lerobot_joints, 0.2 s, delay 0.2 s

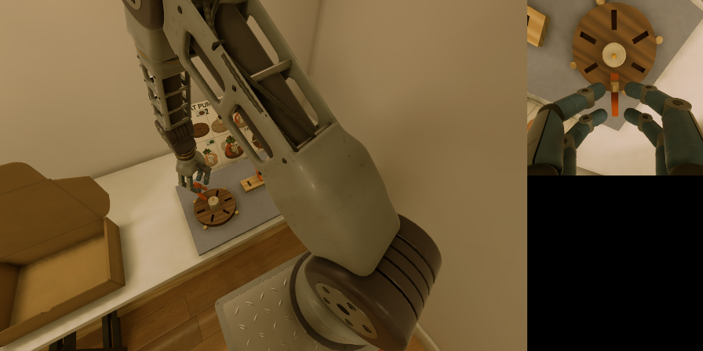R joints -18 47 108 0 25 -105, 689 166 148, -1 0 -100, -54 84 0, 21, tips 19 -18 146, 18 19 146, -18 19 146, -18 -18 146. Torso joints 559. Base. Head -27 51. Camera 182 156 746, 56 -29 -78, -45 -89 0
{"j1.pos": -18.1, "j2.pos": 46.6, "j3.pos": 108.1, "j4.pos": 0.3, "j5.pos": 25.5, "j6.pos": -104.9, "grip.pos": 17, "thumb_x.pos": 18.7, "thumb_y.pos": -18.2, "thumb_z.pos": 145.8, "index_x.pos": 18.4, "index_y.pos": 19.1, "index_z.pos": 146.2, "middle_x.pos": -18.4, "middle_y.pos": 18.6, "middle_z.pos": 146.2, "ring_x.pos": -18.4, "ring_y.pos": -18.1, "ring_z.pos": 146.1, "t1.pos": 559.2, "forward.pos": 0.0, "left.pos": 0.0, "turn_left.pos": 0.0, "pan.pos": -27.0, "tilt.pos": 51.0}

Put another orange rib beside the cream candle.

{"j1.pos": -11.5, "j2.pos": 40.4, "j3.pos": 112.2, "j4.pos": 0.3, "j5.pos": 27.6, "j6.pos": -103.8, "grip.pos": 24, "thumb_x.pos": 18.8, "thumb_y.pos": -22.4, "thumb_z.pos": 146.0, "index_x.pos": 18.4, "index_y.pos": 23.0, "index_z.pos": 146.1, "middle_x.pos": -18.4, "middle_y.pos": 22.6, "middle_z.pos": 146.2, "ring_x.pos": -18.4, "ring_y.pos": -22.9, "ring_z.pos": 146.4, "t1.pos": 559.2, "forward.pos": 0.0, "left.pos": 0.0, "turn_left.pos": 0.0, "pan.pos": -26.9, "tilt.pos": 51.0}
